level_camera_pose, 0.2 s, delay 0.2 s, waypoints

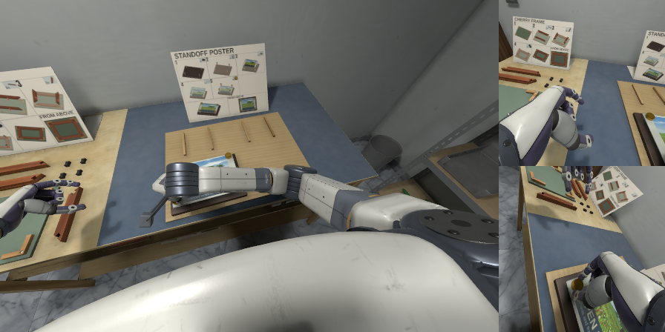R -245 515 215, 0 100 0, -87 0 49, 11, tips 15 28 125, 15 63 126, 7 44 69, -10 42 62, -22 41 56. L -485 434 190, 48 77 42, 66 0 -75, 38, tips 11 -9 124, 21 -88 125, 5 -36 72, -9 -34 63, -20 -35 59. Base. Head -15 56. Camera 584, 0 83 56, 100 0 0
R439629304500600500413500549011t500500500i500500500m500500500r500500500l500500500 L379609297548577542566500425038t500500500i500500500m500500500r500500500l500500500 B500500500 E500500

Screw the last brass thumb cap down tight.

R439629304499600500413500550017t494497500i507503500m500500499l500500499 L379609298549577542565500424037i500500501r500501501l501501501 B500501500 E497499
